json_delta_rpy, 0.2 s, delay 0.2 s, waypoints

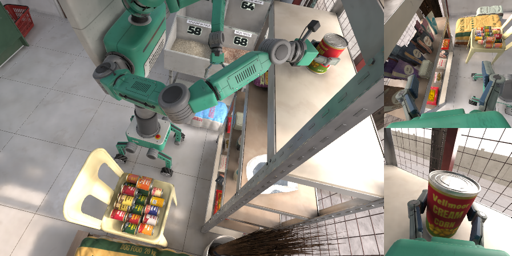R 782 -120 1440, 88 46 -10, 46 -89 1, 73. L 438 92 1019, 28 -73 -62, -94 -35 0, 116. Base. Camera 451 -815 1844, -6 54 -84, 96 26 9

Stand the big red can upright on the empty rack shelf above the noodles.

{"right": {"position": {"x": 0.5, "y": 1.0, "z": -5.3}, "rotation": {"roll": 0.4, "pitch": 0.4, "yaw": -0.2}, "grip": 0.93}, "left": {"position": {"x": 0.7, "y": -0.4, "z": -0.4}}, "base": {"forward": -0.2, "left": 0.1, "turn_left": 0.0}}
